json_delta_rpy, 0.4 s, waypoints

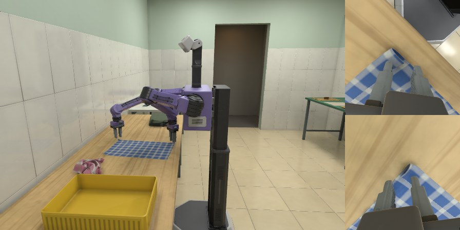R 649 -157 44, 0 0 -100, -69 -73 0, 27. L 214 -113 39, -3 4 -100, -54 84 5, 31. Base. Camera 89 1448 616, 8 -97 -24, -100 -8 -1

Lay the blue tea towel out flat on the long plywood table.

{"right": {"position": {"x": -0.4, "y": -0.1, "z": -25.1}, "rotation": {"roll": -0.7, "pitch": 0.3, "yaw": -6.7}}, "left": {"position": {"x": 0.4, "y": -0.2, "z": -19.7}, "rotation": {"roll": -0.3, "pitch": -0.5, "yaw": 6.7}}}
